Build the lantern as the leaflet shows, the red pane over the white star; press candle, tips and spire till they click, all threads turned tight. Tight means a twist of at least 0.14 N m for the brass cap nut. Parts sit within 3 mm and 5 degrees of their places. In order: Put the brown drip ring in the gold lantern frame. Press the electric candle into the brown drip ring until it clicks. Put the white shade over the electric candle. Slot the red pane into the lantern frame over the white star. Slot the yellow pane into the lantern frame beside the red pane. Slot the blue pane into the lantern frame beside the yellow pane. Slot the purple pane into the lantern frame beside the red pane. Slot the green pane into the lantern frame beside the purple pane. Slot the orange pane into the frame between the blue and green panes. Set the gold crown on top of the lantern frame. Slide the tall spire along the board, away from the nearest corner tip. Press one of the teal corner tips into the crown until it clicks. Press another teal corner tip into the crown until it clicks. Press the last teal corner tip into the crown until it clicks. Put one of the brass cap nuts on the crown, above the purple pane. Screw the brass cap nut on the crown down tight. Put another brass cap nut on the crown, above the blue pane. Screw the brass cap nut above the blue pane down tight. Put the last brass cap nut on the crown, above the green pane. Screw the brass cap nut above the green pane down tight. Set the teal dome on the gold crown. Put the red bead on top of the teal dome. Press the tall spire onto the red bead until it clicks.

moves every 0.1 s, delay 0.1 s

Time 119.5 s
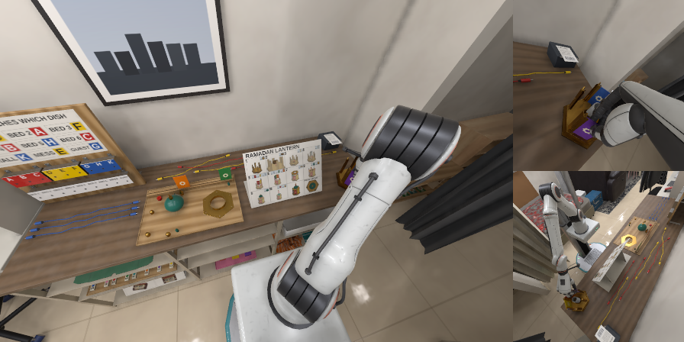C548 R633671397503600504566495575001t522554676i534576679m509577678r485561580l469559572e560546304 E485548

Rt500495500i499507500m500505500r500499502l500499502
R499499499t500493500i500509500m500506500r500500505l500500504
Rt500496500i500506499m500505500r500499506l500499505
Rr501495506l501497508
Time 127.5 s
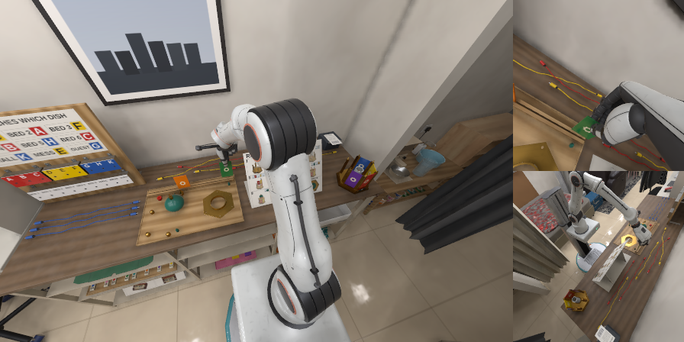C548 R459664414501600495482505598000t521558676i533576677m509577677r486559581l469559573e510544307 E485548

R530445521501515499500
R530446521500515499500
R532446521500516499500
R535446520500517498500
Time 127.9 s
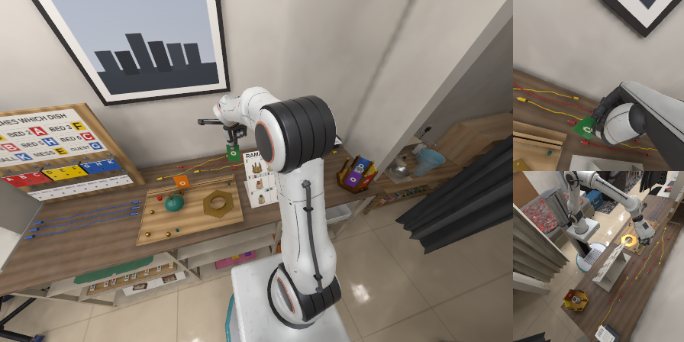C548 R471641423500600496504504600000t521558676i533576677m509577677r486560580l469560572e514541303 E485548

R539449517500517498500
R543453514501517498500
R547458510501518498500
R552461506501518498500
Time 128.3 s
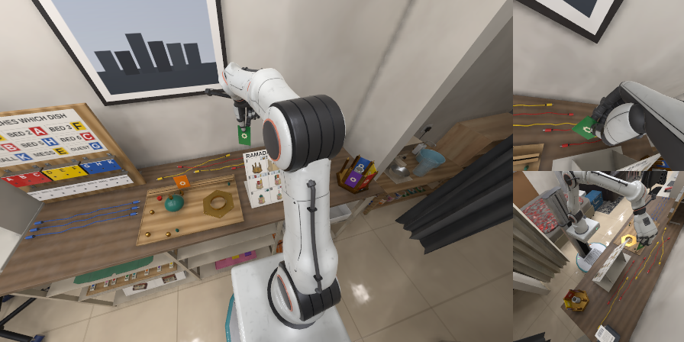C548 R488619431500600497530503595000t521558676i533576677m509577677r486560580l469560572e517540303 E485548

R557466502500518498500
R559473497500518498500
R562479494500517498500
R564483491500517498500
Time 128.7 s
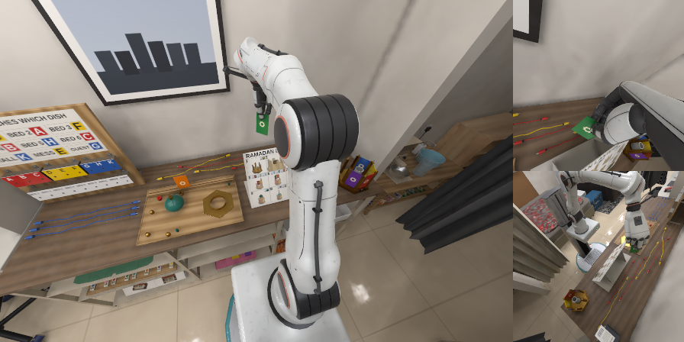C548 R511604432500600498554502584000t521558676i533576677m509577677r486560580l469560572e521539302 E485548

R564486488500517498500
R564488487500516498500
R564490487500516498500
R564490487500516498500
